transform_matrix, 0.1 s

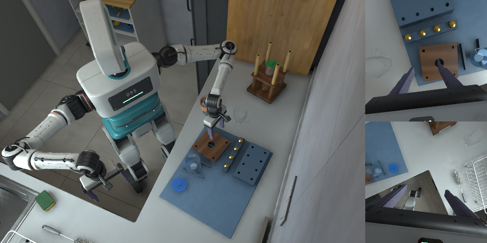R 429 -272 1095, 0 0 -100, 0 -100 0, 128. L 353 310 856, 6 3 -100, 31 -95 -1, 80. Base. Camera 981 -167 2198, -49 23 -84, 55 83 -10
right matrix: 1.000 0.000 0.000 0.429 0.000 -1.000 0.000 -0.272 0.000 0.000 -1.000 1.095; gripper: 0.128
left matrix: 0.949 0.308 0.064 0.353 0.307 -0.951 0.031 0.310 0.071 -0.010 -0.997 0.856; gripper: 0.080
base: 0.000 0.000 0.000

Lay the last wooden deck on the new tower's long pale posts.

left matrix: 0.953 0.295 0.064 0.356 0.294 -0.956 0.020 0.302 0.067 -0.001 -0.998 0.838
